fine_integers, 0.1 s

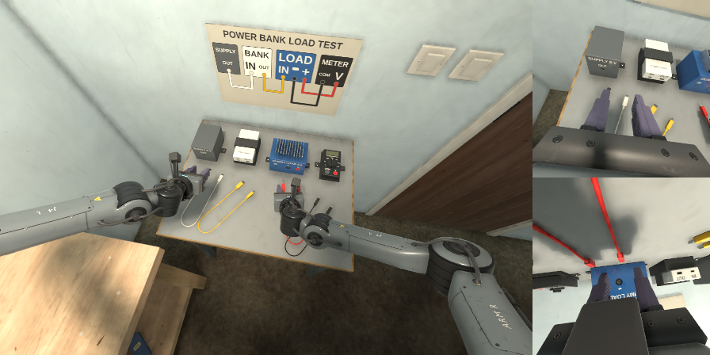R 577 -71 52, 78 2 -63, -3 100 0, 40. L 595 221 149, 75 -14 -65, -19 -98 0, 36. Base. Head 0 62. Camera 224 0 809, 47 0 -88, 0 -100 0
57703,-7113,5170,-292,22480,142,3968,59516,22090,14914,27689,-2641,12848,3616,0,0,0,17,10838

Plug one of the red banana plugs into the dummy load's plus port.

58762,-6892,3974,-285,22471,142,2628,59515,22097,14903,27685,-2643,12845,3616,-4,-13,1,13,10837
